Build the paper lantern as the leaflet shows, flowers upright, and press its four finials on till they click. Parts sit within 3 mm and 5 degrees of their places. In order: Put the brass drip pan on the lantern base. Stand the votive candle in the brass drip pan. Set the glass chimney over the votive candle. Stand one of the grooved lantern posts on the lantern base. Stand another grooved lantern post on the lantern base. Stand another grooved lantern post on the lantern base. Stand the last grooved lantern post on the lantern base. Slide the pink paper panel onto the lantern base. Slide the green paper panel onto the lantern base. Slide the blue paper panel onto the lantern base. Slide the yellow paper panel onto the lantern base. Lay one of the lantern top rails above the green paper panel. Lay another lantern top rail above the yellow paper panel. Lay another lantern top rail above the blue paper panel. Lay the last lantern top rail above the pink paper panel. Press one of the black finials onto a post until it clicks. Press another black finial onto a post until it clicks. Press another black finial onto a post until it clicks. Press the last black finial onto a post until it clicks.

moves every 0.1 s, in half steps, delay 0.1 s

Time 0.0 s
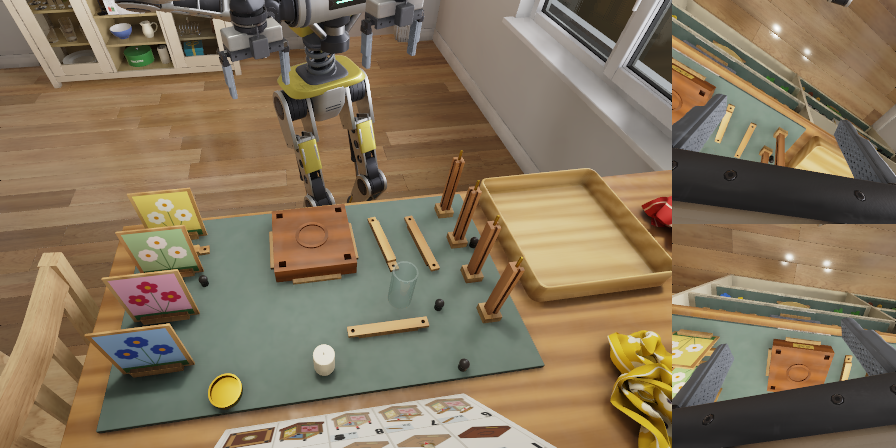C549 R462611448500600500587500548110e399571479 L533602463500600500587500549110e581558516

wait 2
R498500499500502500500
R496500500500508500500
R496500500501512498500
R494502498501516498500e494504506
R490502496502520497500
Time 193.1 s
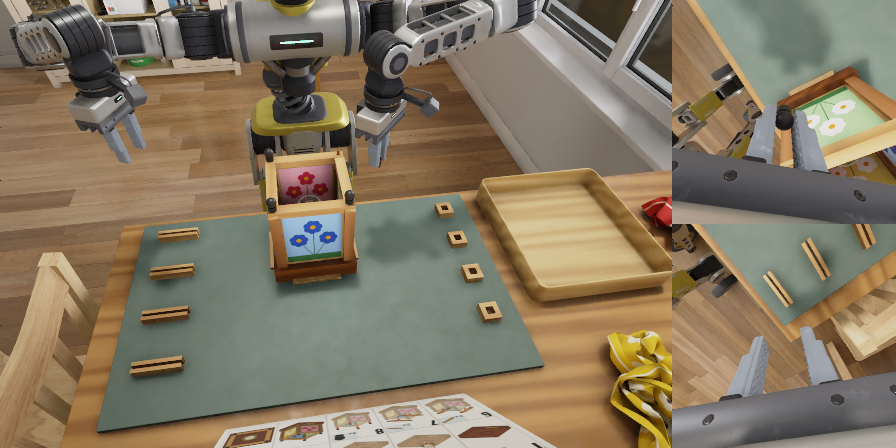C549 R409614396500600500472500404034e360585443 L521626407501600500444500417017e582566445

L427458518502508501500
L449482513
L471504508499502502500
L487510501
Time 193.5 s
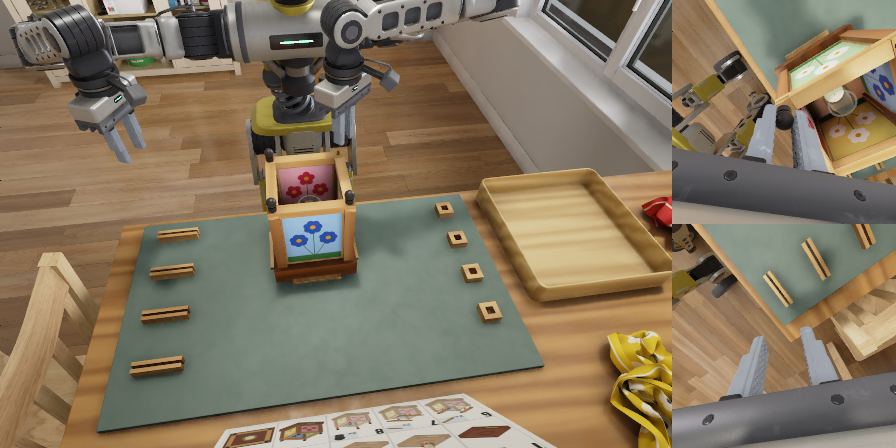C549 R408614396500600500472500404034e360585443 L506617411501600500440501420017e571560440

hold
hold
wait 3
L502500501
hold
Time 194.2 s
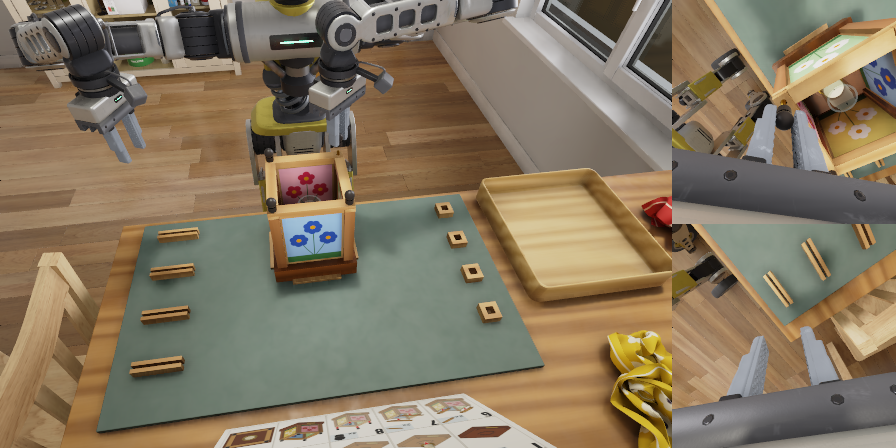C549 R409614396500600500472500404034e360585443 L504618411500600500440500420017e570561440

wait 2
L500502500
L500508500
L500512500
L500510500
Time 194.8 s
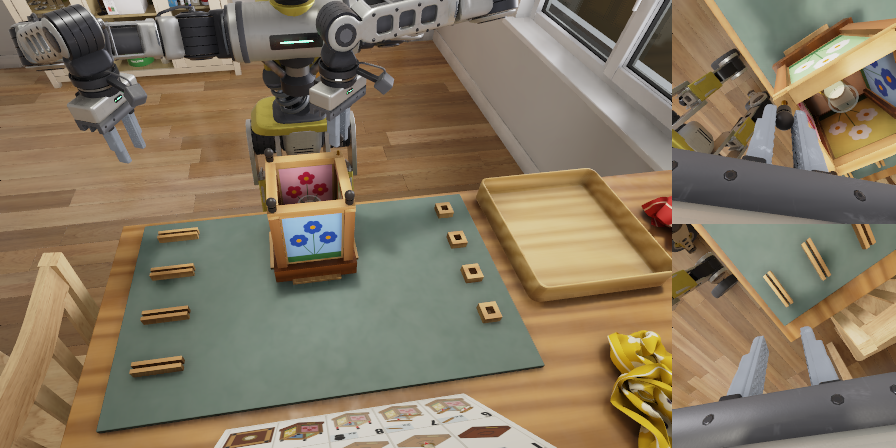C549 R409614397500600500472500404034e360585443 L504619411500600500440500420017e571561439

L500510500
L500510500
L501510498e497498501
L501510498
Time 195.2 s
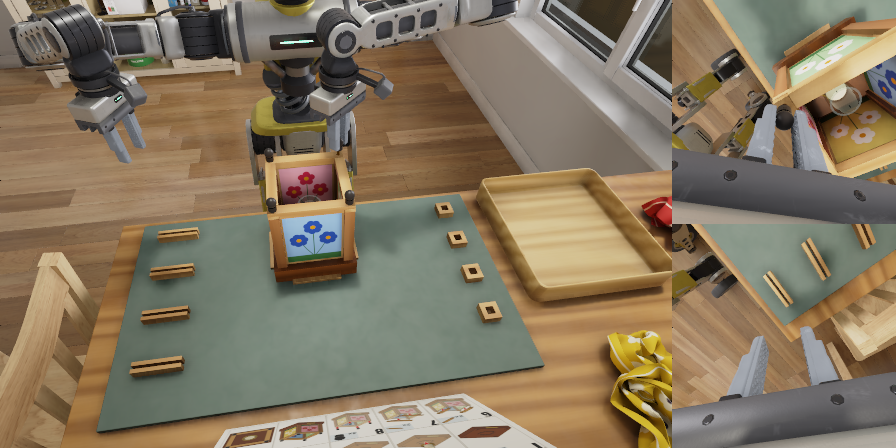C549 R409614396500600500472500404034e360585443 L504621412500600500440500420017e571562439

L500508500
hold
L500500500
hold
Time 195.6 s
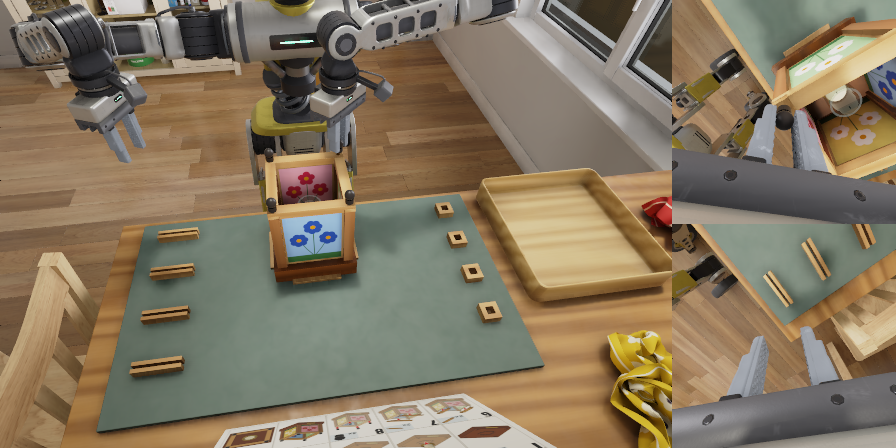C549 R408614397500600500472500404034e360585443 L504622411500600499440499420017e571561439

hold
hold
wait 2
L498492499
L497486501
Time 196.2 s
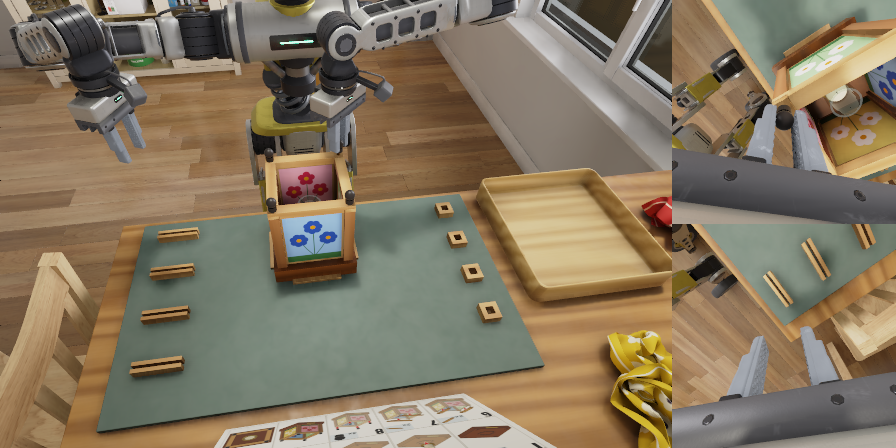C549 R409614396500600500472500404034e360585443 L504622411500600500440500420017e571561439

hold
L499498502501500498500
L500500500
hold
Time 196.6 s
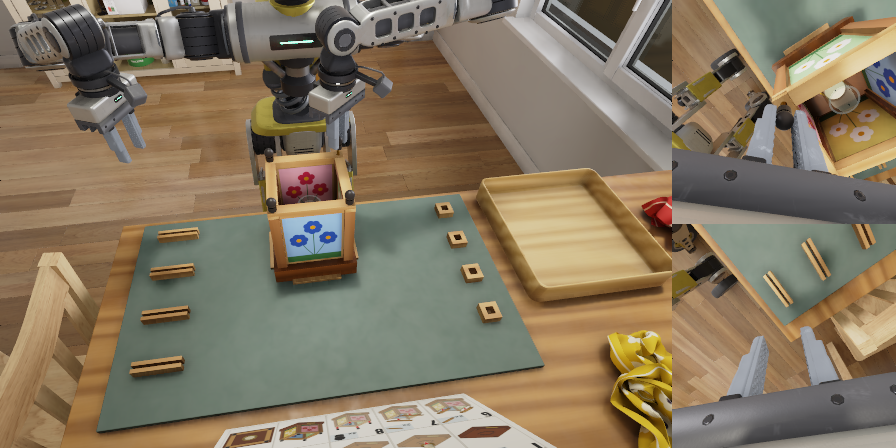C549 R409614397500600500472500404034e360585443 L504620411500600500440500420017e570561439

hold
L500504500
L500508500
L502510501
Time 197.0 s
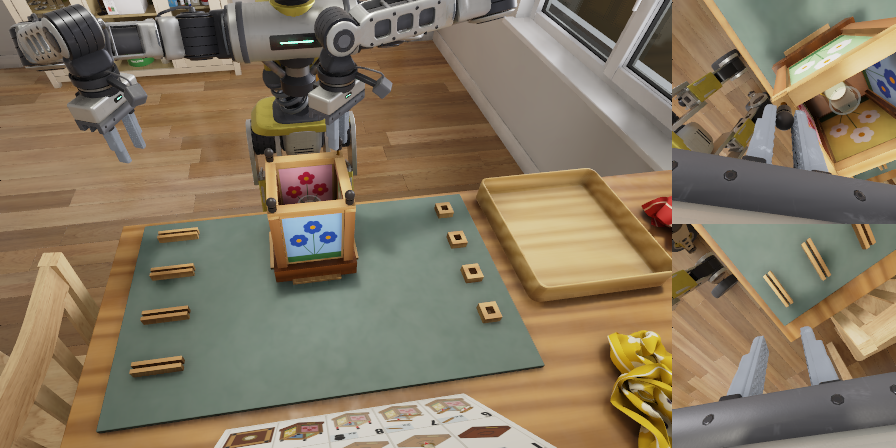C549 R409614396500600500472500404034e360585443 L504621411501600500440500420017e570561439

L502508501
L500508500
L500508500
hold
